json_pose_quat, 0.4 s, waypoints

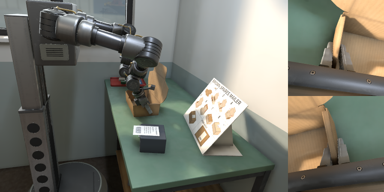R 517 -144 882, 52 2 -86, 2 -100 -1, 10. L 510 78 890, 54 2 -84, 4 -100 0, 15. Base. Camera 204 -1137 1407, 24 89 -38, 97 -24 6
{"right": {"position": [0.517, -0.144, 0.882], "rotation": [0.007, -0.963, -0.009, -0.269], "gripper": 0.010}, "left": {"position": [0.510, 0.078, 0.890], "rotation": [0.005, -0.960, -0.017, -0.279], "gripper": 0.015}, "base": [0.000, 0.000, 0.000]}

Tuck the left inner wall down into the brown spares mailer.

{"right": {"position": [0.519, -0.145, 0.873], "rotation": [0.006, -0.958, -0.008, -0.287], "gripper": 0.009}, "left": {"position": [0.512, 0.080, 0.888], "rotation": [0.005, -0.959, -0.013, -0.283], "gripper": 0.006}}
